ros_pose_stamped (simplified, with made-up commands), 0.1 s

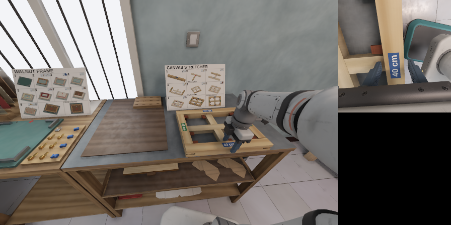R 376 -43 44, 0 0 -100, -96 -27 0, 55. Base. Camera 9 166 461, 79 15 -60, 18 -98 0
pose: {position: {x: 0.3756, y: -0.0432, z: 0.0435}, orientation: {x: -0.798, y: 0.603, z: 0.000, w: 0.002}}
gripper: {position: 0.0551}
base: {forward: 0.0000, left: 0.0000, turn_left: 0.000}

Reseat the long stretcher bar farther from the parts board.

pose: {position: {x: 0.3761, y: -0.0431, z: 0.0400}, orientation: {x: -0.798, y: 0.603, z: -0.001, w: 0.002}}
